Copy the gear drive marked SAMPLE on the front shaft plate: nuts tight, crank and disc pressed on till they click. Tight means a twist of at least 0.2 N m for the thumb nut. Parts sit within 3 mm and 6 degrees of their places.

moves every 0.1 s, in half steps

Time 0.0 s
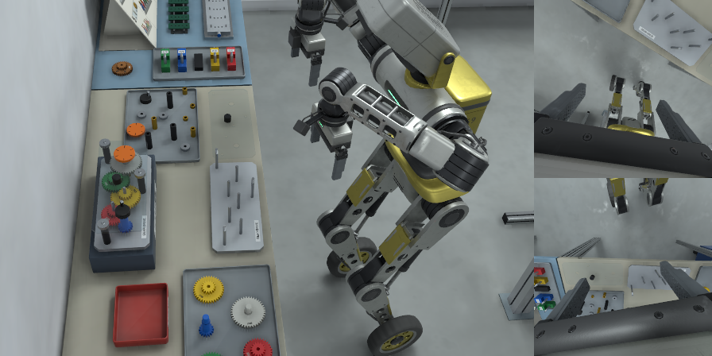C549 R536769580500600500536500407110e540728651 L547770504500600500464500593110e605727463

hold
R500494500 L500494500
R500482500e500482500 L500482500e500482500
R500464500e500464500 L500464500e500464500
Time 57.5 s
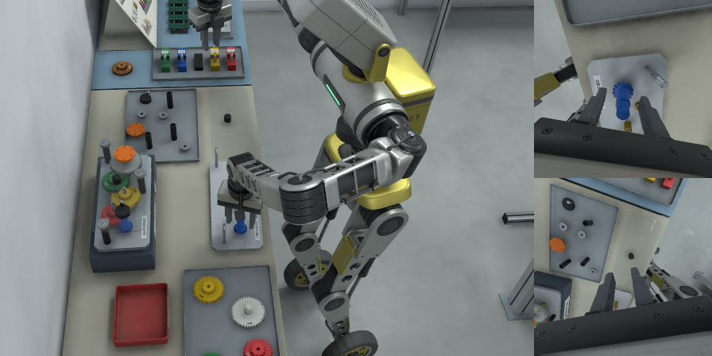C549 R473785620500600500580500560026e517757671 L499837506500600500403500524050e530744453

L500474493
L503454483
L506436468
L509440449
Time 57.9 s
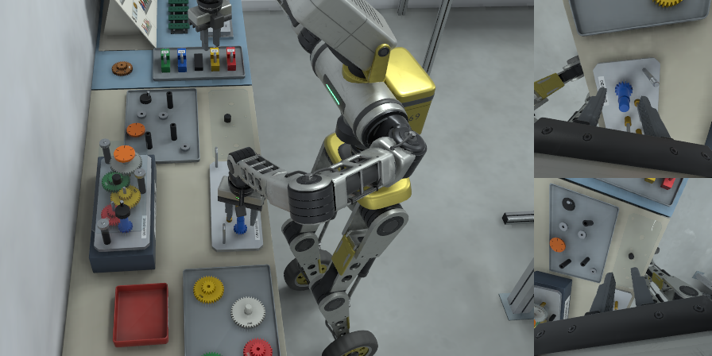C549 R473785620500600500580500560026e517757671 L500828502500600500403500524050e535739449

L513464423
L516492406
L517514397e569508451
L518526396e571526450
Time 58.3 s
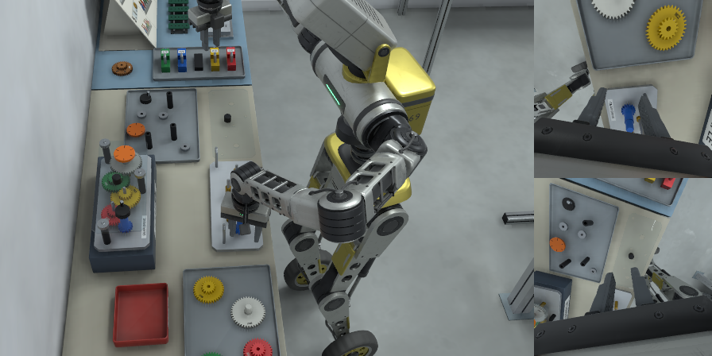C549 R473785620500600499580500560026e517757671 L503824486500600500403500524050e549738438

L517528395e572540453
L517528395e571548459
L517528395e568544467
L517526395
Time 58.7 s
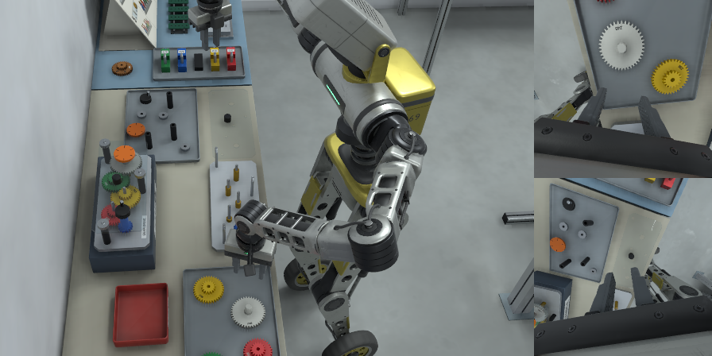C549 R473785620500600499580500560026e517757671 L506830464500600500403500524050e565748428

L517526395
L518528396
L518528396e541524491
L517526402e530526493
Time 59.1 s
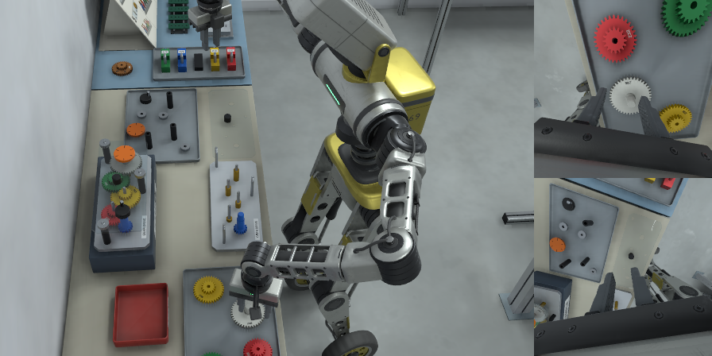C549 R474785620500600500580500560026e517757671 L510836438500600500403500524050e575753426

L513522411
L512518429
L509514449
L504508472
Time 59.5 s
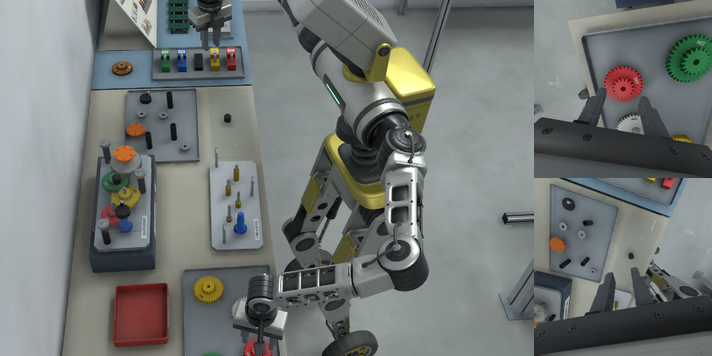C549 R473785620500600500580500560026e517756671 L513840423500600500403500524050e578756425

L500504488
L499500497
hold
hold
hold
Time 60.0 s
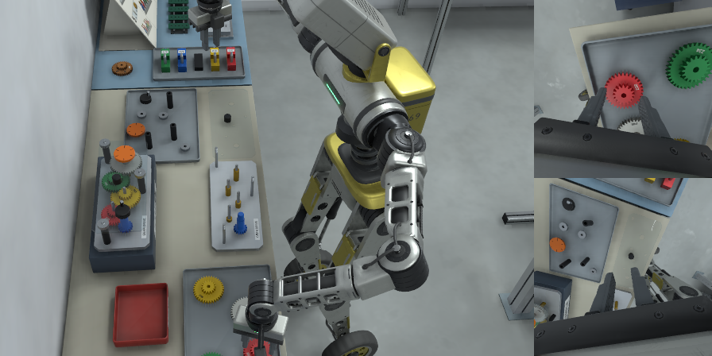C549 R473785620500600500580500560026e517756671 L513841421500600500403500524050e578756425

L499512502500492500500
L499522502500486500500
L499524502500488500500
L499518502
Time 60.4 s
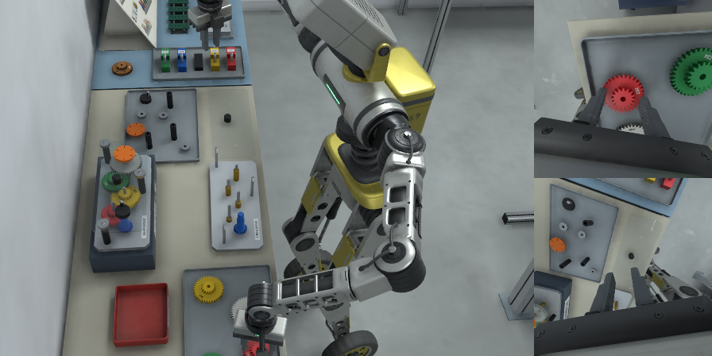C549 R473785620500600500580500560026e517756671 L513845422500600500401500517050e577757425

L500510500
L500504500
hold
L500500500
L500500500500500500460
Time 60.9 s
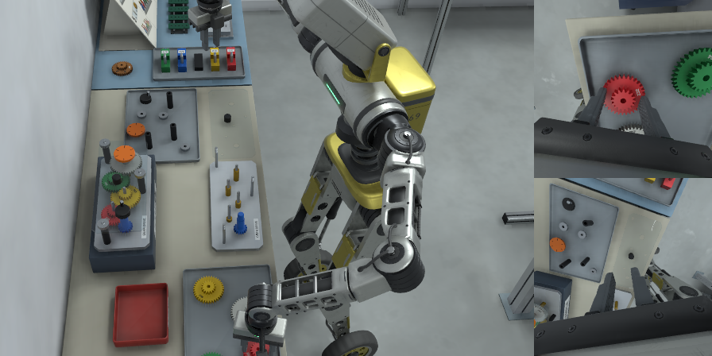C549 R473785620500600500580500560026e517756671 L513846422500600500401500517050e577758425

L500500500500500500460
L500500500500500500460
L500500500500500500490
L500496500500500500490
L499482502500500500490
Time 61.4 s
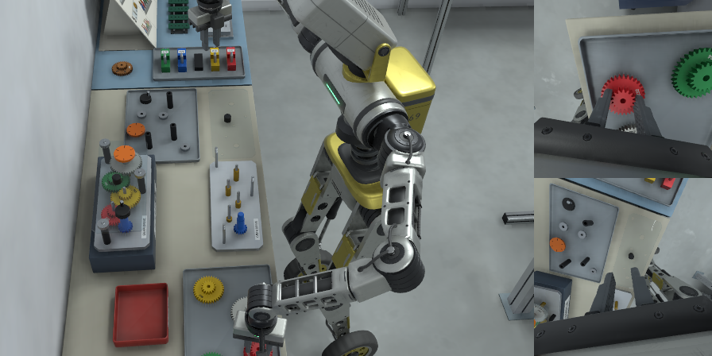C549 R473785620500600500580500560026e517756671 L513846422500600500401500517034e577758425

L497464508
L494448529
L487440554
L481446578e486476503
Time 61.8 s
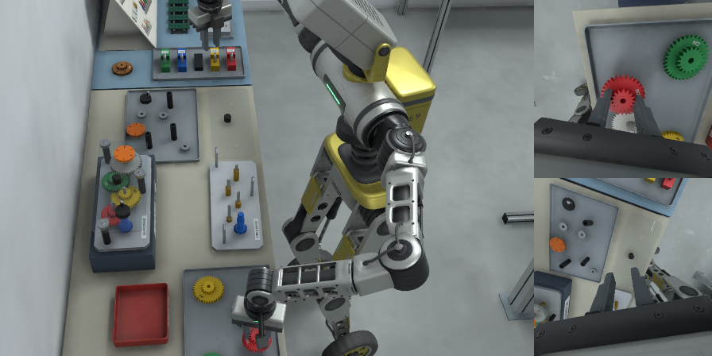C549 R474785620500600500580500560026e517756671 L511836428500600500401500517034e579755425

L478456595500502500500e473478505
L475464603e462482507
L476468605e453480511
L476470605
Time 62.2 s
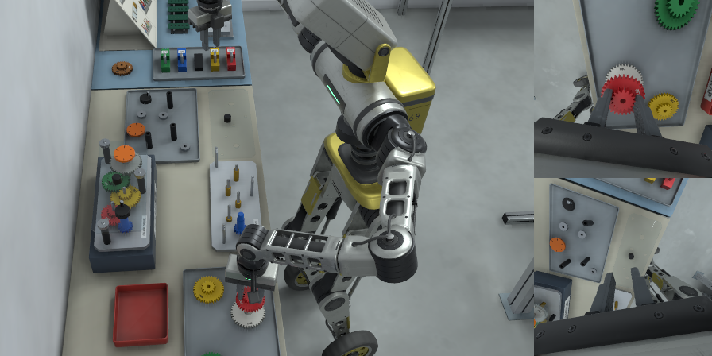C549 R474785620500600500580500560026e517757671 L506827449500600499402500518034e571750426

L476470605501502498500
L476472605
L476474605
L476474605502502501500e431476534
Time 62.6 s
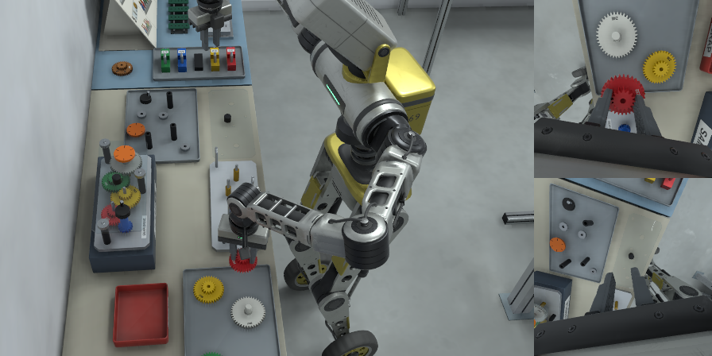C549 R473785620500600500580500560026e517757671 L501821471500600499402500518034e558746431

L476474605
L475480607
L474486609
L474494609500502500500
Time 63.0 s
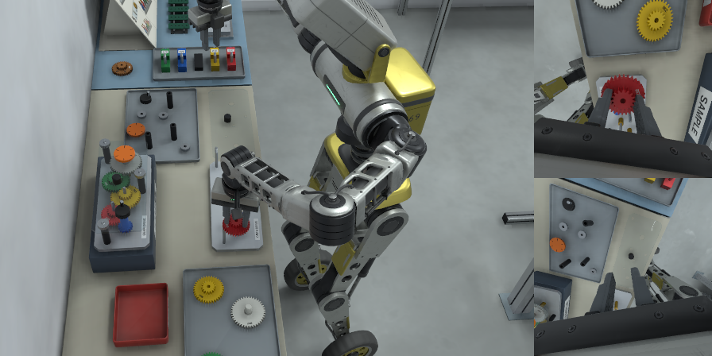C549 R473785620500600500580500560026e517757671 L496817494500600500402500519034e541743442

L476502605e428494568
L481520587
L484536563
L491542537
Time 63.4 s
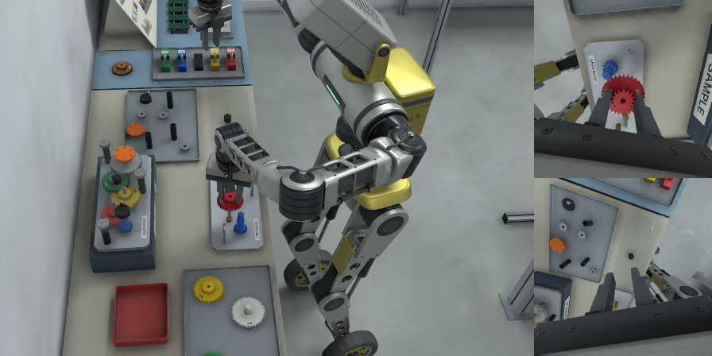C549 R473785620500600500580500560026e517757671 L492821513500600499402501520034e528744455

L496536514
L499520502
hold
L501500498
hold
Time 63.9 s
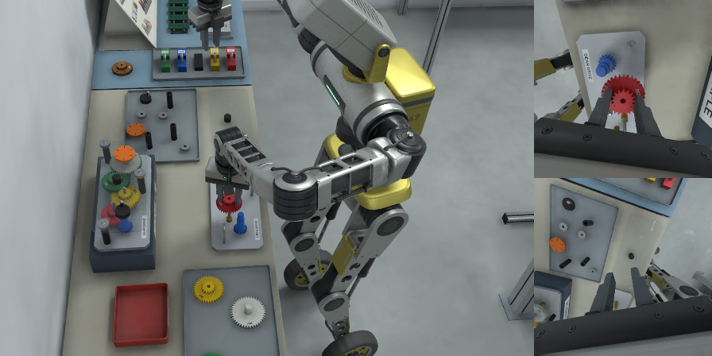C549 R473785620500600500580500560026e517757671 L492826515500600500402500520034e526747457

hold
hold
L500504500500512500500
L500508500500520500500
L500514500500514500500
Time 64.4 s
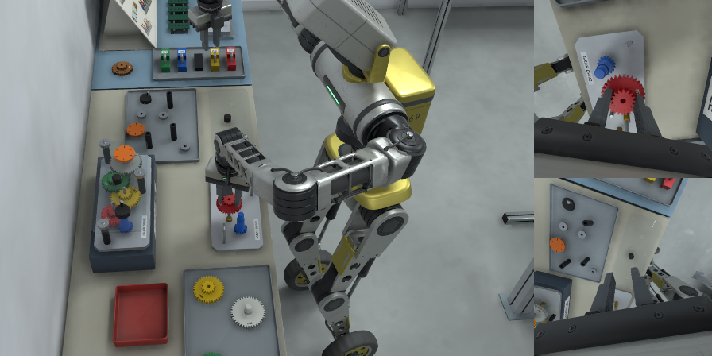C549 R473785620500600500580500560026e517757671 L492827515500600500404500527034e526747457

L500518500
L500528500500502500500
L500536500
L500542500
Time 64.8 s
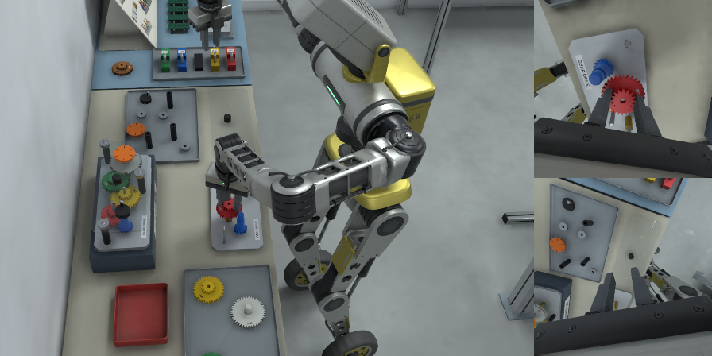C549 R473785620500600500580500560026e517757671 L492831515500600500405500530034e525751457

L502538501
L502530501
L500520500
L500514500
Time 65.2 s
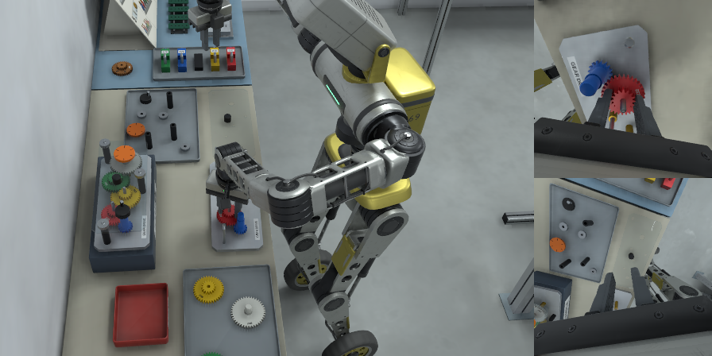C549 R473785620500600500580500560026e517757671 L492839515500600500405500530034e525755458

L500512500
L500508500
hold
hold
